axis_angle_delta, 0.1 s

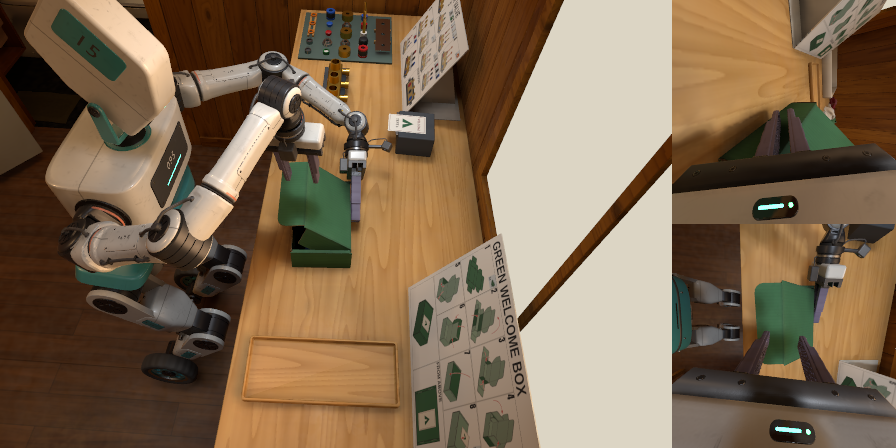R 462 -19 250, 9 18 -98, 99 -6 8, 53. L 592 31 46, 9 -89 -46, 4 -45 89, 14. Base. Camera 595 -702 1029, -4 58 -81, 99 11 2

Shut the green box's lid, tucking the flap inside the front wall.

right position: 0.9 3.1 0.0; rotation: -0.61 -0.68 0.42 13.1
left position: 0.0 0.0 0.0; gripper: 1.4
